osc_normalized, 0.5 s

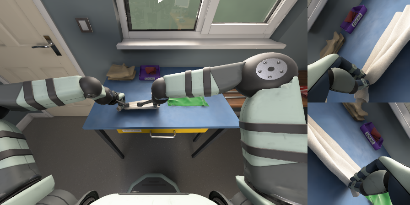R 507 -7 877, 0 -1 -100, 100 6 0, 0, tips 13 33 105, 17 42 106, 4 43 105, -11 38 102. L 508 177 870, 0 0 -100, -100 6 0, 0, tips 13 -31 105, 18 -43 106, 4 -44 106, -11 -38 102. Base. Head 0 49. Camera 132 1 1328, 66 0 -75, 0 -100 0

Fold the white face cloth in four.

[0.134, 0.004, 0.341, 0.000, 0.000, 0.000, 1.00, 0.000, 0.000, 0.000, 0.000, 0.000, 0.000, 0.000, 0.000, 0.000, 0.000, 0.000, 0.000, 0.128, -0.007, 0.302, 0.000, 0.000, 0.000, 1.00, 0.000, 0.000, 0.000, 0.000, 0.000, 0.000, 0.000, 0.000, 0.000, 0.000, 0.000, 0.000, 0.000, 0.000, 0.000, 0.000, 0.000]
